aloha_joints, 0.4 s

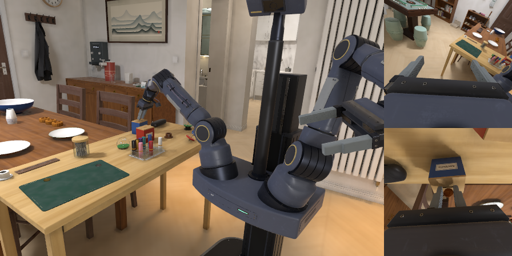R joints 83 37 -42 54 52 63 -51, -24 -844 108, 13 -38 -91, 95 32 0, 24. L joints 39 -18 -6 110 55 89 84, 330 283 361, 59 -75 -31, -74 -65 18, 110. Torso joints 400. Base. Camera 826 418 495, -69 -66 -29, -70 72 4
[0.674, -0.318, -0.112, 1.926, 0.961, 1.554, 1.473, 1.00, 1.452, 0.646, -0.736, 0.935, 0.902, 1.091, -0.897, 0.22, 0.400, 0.000, 0.000, 0.000]

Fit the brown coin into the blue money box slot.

[0.674, -0.318, -0.112, 1.926, 0.961, 1.554, 1.473, 1.00, 1.453, 0.655, -0.730, 0.943, 0.906, 1.076, -0.906, 0.17, 0.400, 0.000, 0.000, 0.000]
